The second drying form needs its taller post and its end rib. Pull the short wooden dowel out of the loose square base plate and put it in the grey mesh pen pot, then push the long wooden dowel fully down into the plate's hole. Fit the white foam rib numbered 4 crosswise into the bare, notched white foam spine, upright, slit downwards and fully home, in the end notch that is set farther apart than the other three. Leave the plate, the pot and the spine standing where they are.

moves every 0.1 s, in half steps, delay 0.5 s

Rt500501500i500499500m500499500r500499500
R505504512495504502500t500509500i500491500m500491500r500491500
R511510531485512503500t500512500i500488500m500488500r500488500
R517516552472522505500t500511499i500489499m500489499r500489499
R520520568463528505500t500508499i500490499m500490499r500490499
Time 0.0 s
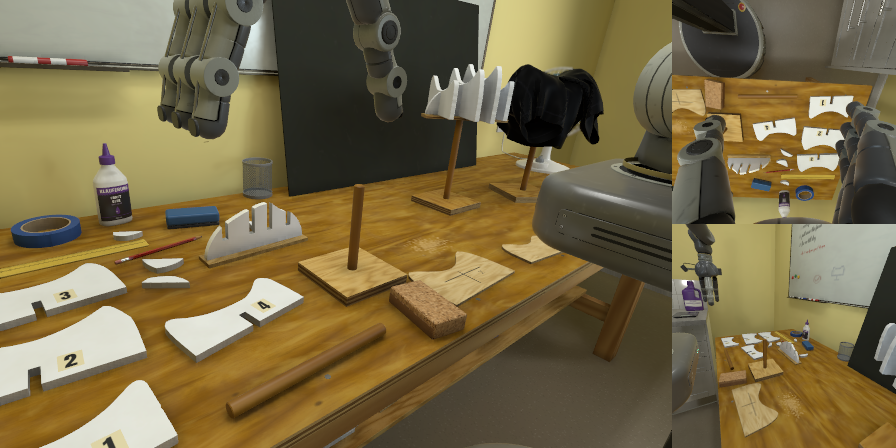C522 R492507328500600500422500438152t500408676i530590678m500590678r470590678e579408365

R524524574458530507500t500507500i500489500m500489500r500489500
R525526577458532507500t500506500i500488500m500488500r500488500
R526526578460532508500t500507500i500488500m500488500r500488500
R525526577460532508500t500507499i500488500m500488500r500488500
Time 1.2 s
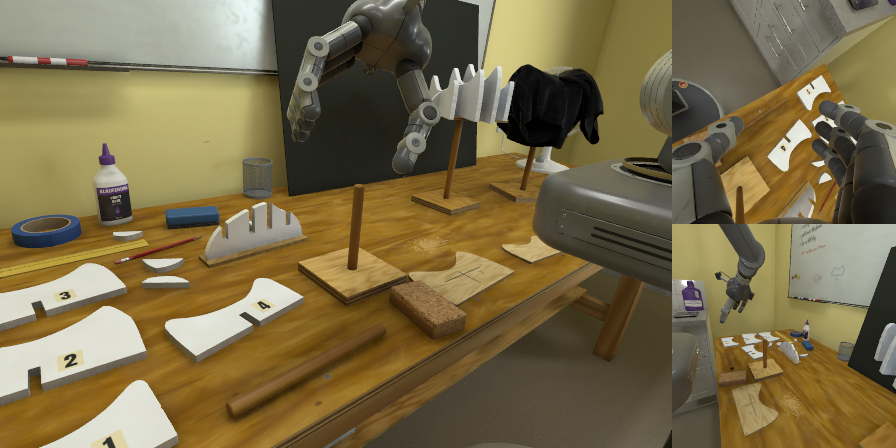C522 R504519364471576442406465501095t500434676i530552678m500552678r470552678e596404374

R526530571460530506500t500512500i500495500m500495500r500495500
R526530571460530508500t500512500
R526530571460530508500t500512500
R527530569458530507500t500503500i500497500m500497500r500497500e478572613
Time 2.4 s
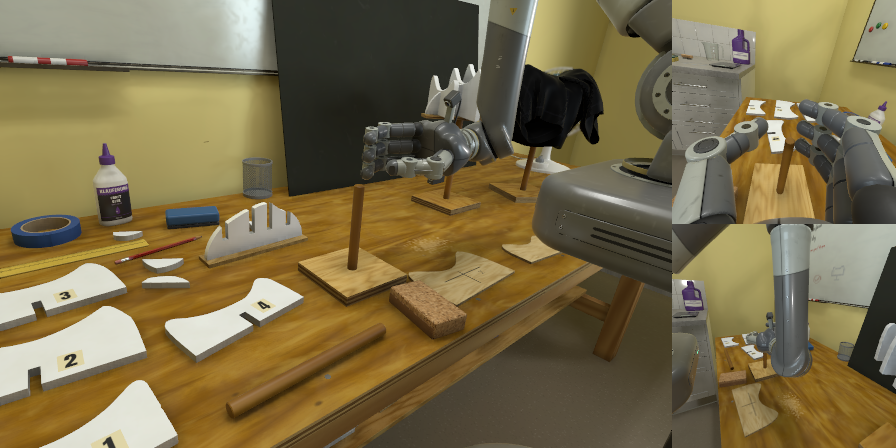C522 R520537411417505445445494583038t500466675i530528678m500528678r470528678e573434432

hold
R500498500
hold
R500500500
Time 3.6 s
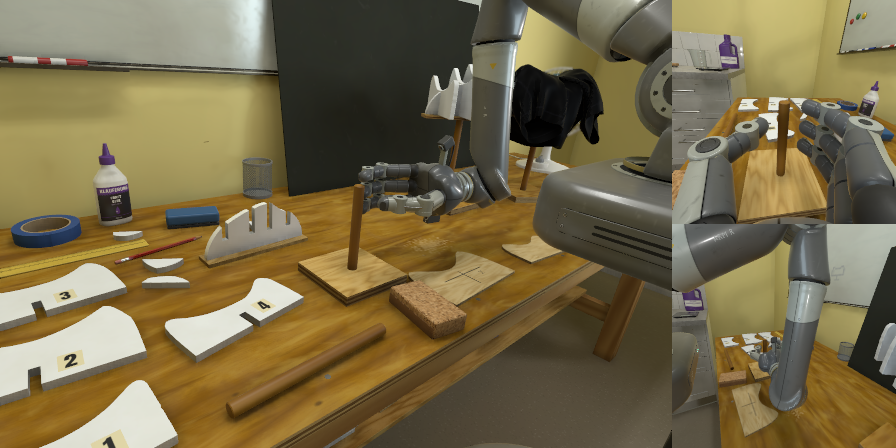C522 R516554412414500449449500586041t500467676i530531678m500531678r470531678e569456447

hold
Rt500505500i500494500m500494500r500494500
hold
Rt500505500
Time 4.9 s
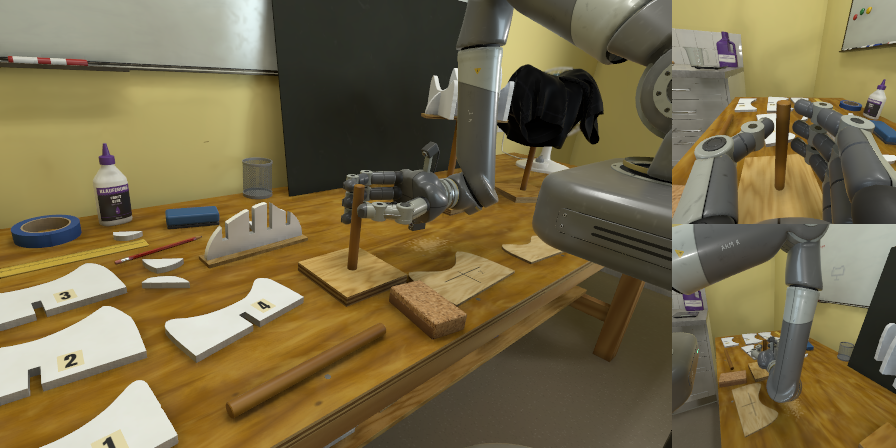C522 R511556409414500449449500586023t500475676i530521678m500521678r470521678e564457446

Rt500512496i500497498m500496498r500496498
Rt500513495i500495498m500494498r500494498
Ri500494498
hold
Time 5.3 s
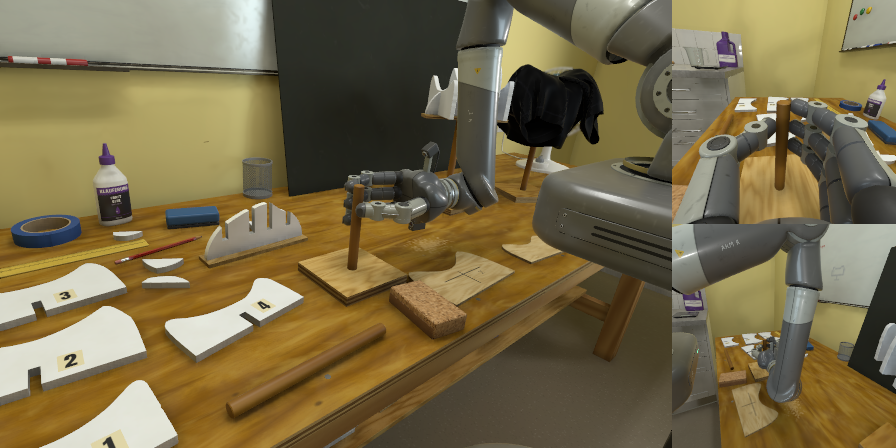C522 R511556409414500449449500586014t500478677i530515679m500516679r470516679e564457446

hold
R500484500
R500468500
R500454500
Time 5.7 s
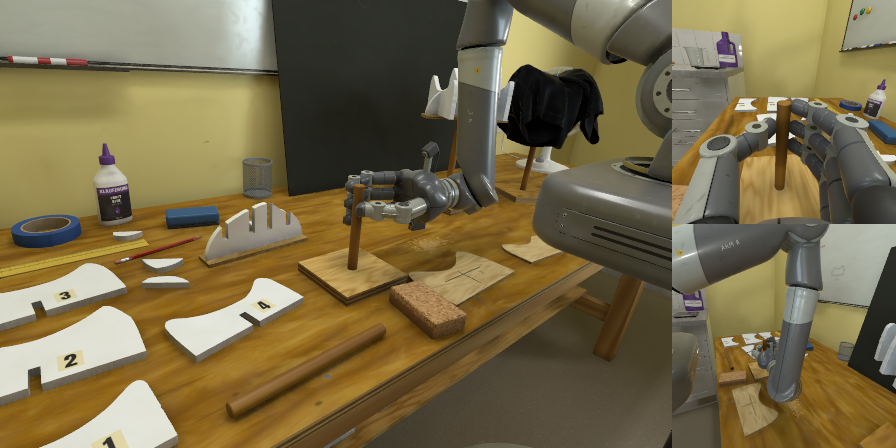C522 R511556409414500449449500586013t500480676i530516678m500515678r470515678e564457446

R499446502
R491436513500504500500
R479432527503512499500
R456450552505522498500e495446445
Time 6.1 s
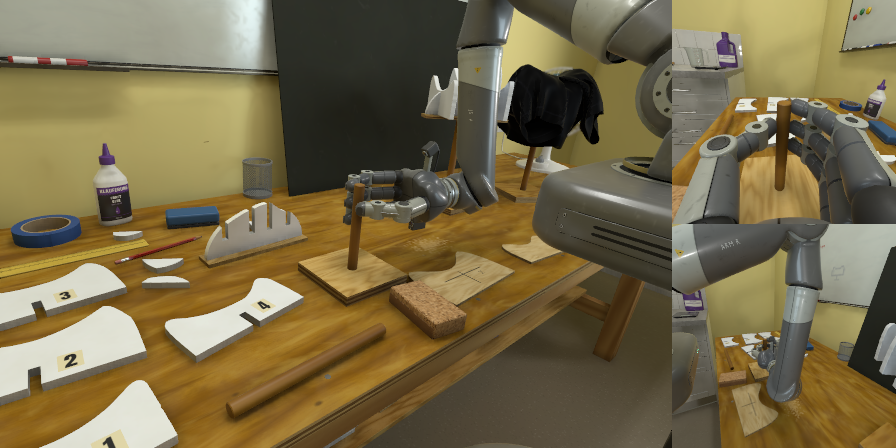C522 R511554409414500449449500586013t500480676i530516678m500515678r470515678e565454444

R437476575507530495500e476468451
R427490590508536493500e472478455
R425492594508538493500e469482456
R426492592510540494500e468486453
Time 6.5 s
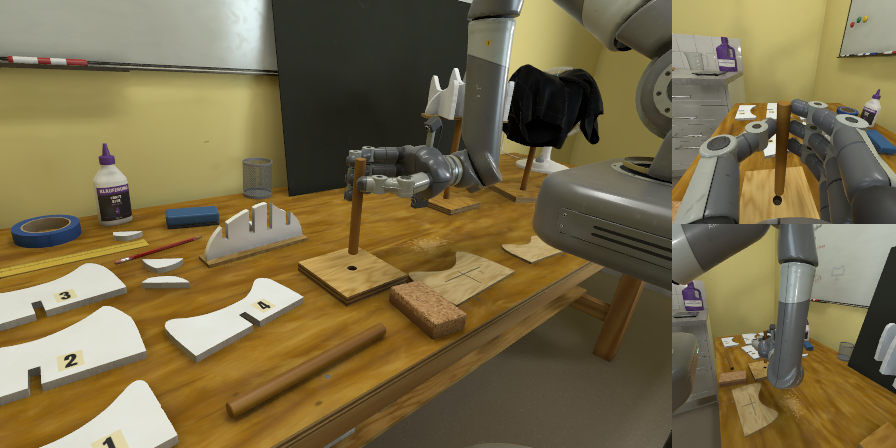C522 R510543410413501451451500587013t500480676i530516678m500515678r470515678e568444439

R423492593510540494500
R424492591508540493500
R425492594509542491500
R426492592509542491500
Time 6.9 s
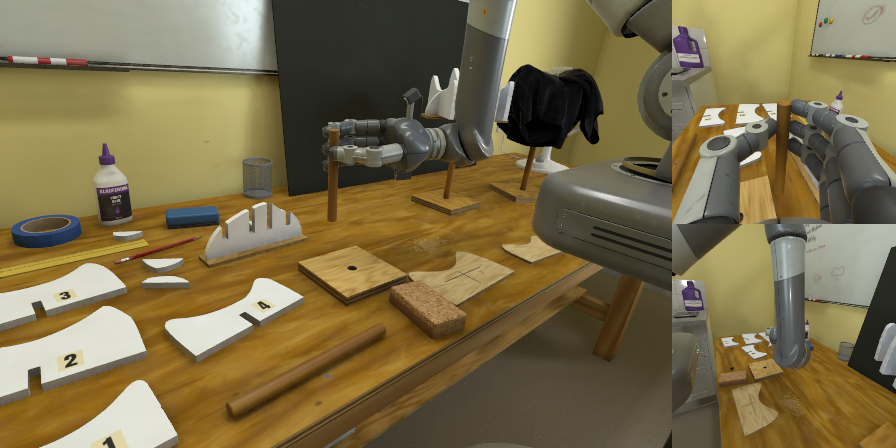C522 R496536428404507473472496596013t500480676i530516678m500515678r470515678e563434425

R424494591509542491500
R423494593509540491500
R423494593509540491500
R423494593509542491500
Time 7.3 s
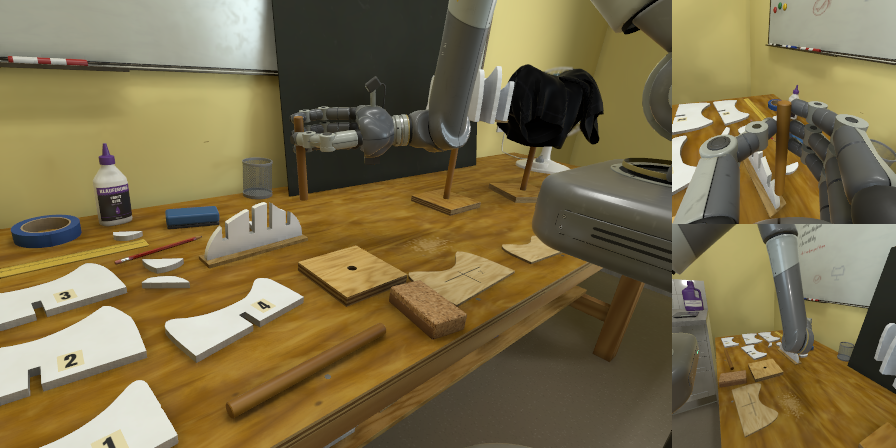C522 R481534447401511497496491600013t500480676i530516678m500515678r470515678e558433418

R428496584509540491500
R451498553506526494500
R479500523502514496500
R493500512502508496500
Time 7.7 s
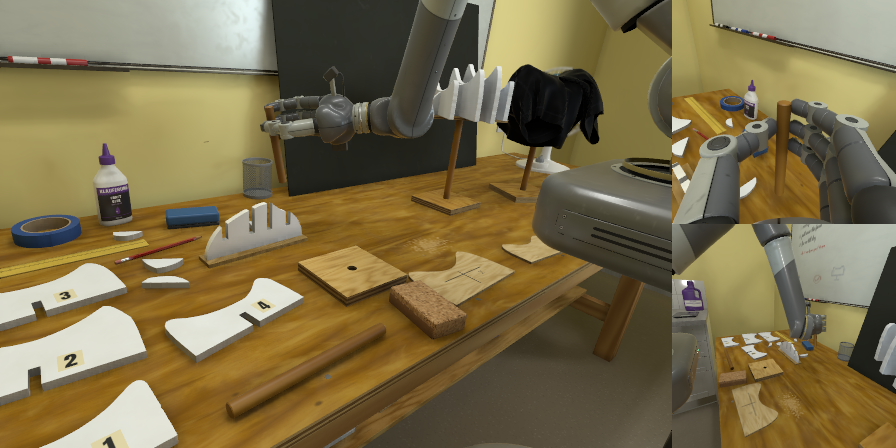C522 R464532468405516526523484596013t500480676i530516678m500515678r470515678e551433411

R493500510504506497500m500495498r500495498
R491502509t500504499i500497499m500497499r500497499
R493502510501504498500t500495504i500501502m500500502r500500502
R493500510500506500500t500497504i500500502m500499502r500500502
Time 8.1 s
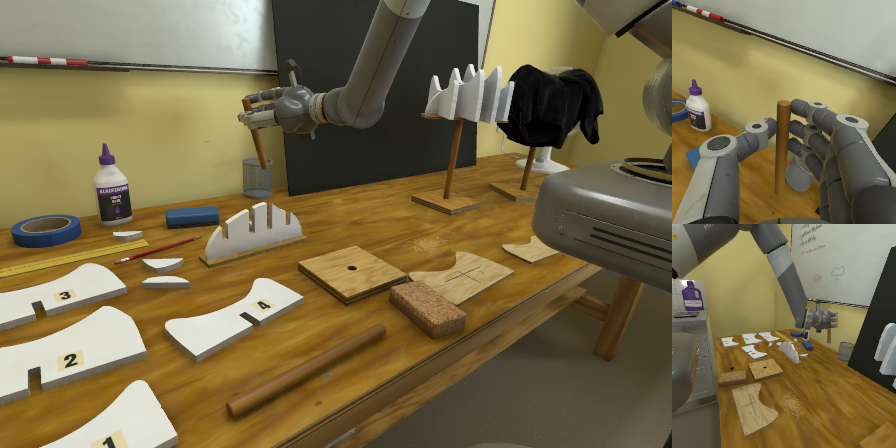C522 R449531486415518550546478586013t500480676i530516678m500515678r470515678e543438407

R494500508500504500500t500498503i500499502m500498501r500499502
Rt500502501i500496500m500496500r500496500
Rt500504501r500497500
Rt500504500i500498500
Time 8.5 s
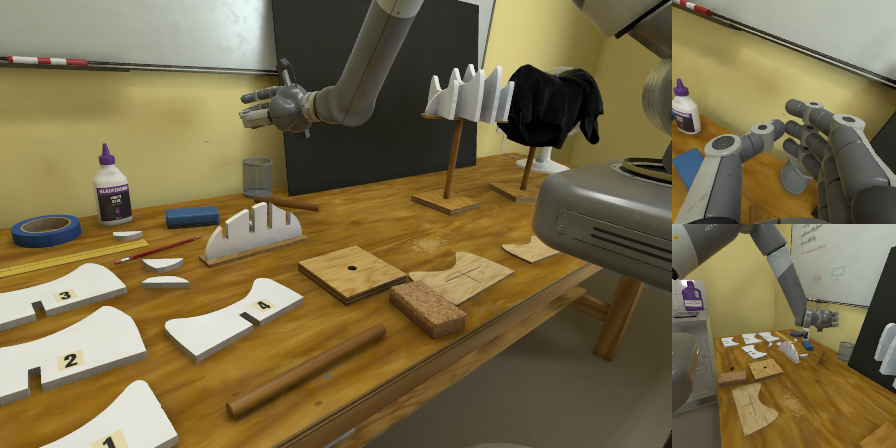C522 R448531488417518553548476584000t500490672i530509676m500510676r470509676e541439406

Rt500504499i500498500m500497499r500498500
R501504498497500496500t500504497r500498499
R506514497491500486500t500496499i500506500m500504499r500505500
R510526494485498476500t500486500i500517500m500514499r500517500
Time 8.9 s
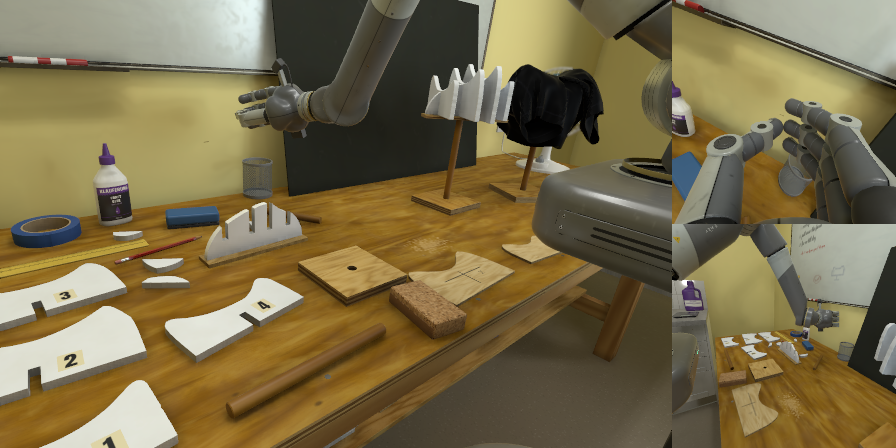C522 R447531490418518555550476583000t500487676i530509678m500509678r470509678e541439406

R514540491478498465500t500481500i500517500m500513499r500517500
R517548489473498458500t500483500i500517500m500516500r500518500e524476502
R518548487472498455500t500490500e523484508
R516546488473498458500e530492530
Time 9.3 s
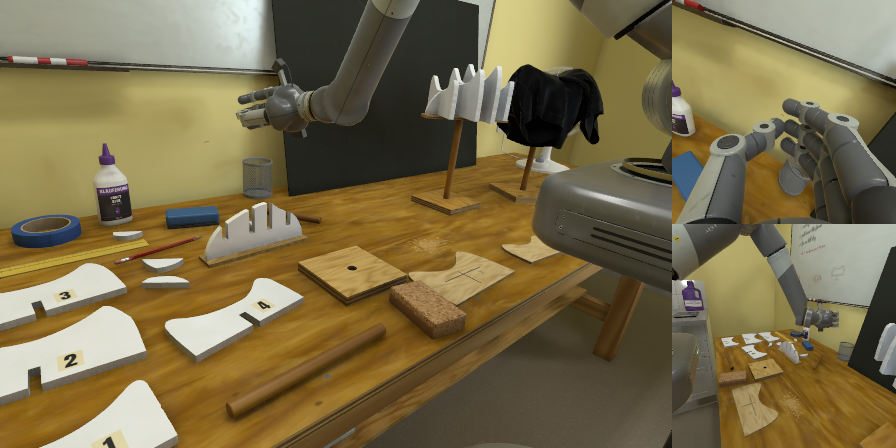C522 R447532489419520555550476583000t500489676i530506678m500509679r470506678e541439406

R514538494478500465500
R514530496484500471500
R510528494486498475500
R509528496484498475500
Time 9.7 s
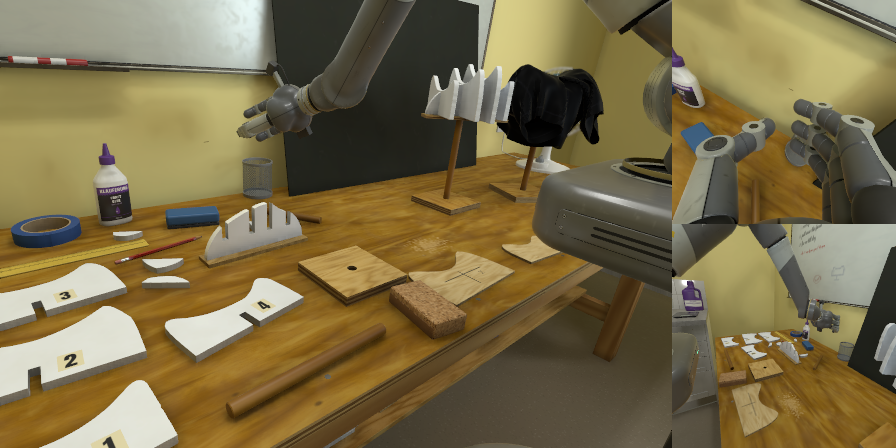C522 R450542487428550547542478588029t500472675i530525678m500524678r470525678e547434406

R509532496481500472500
R512534495480498469500
R512542491476498464500
R515548490473498461500
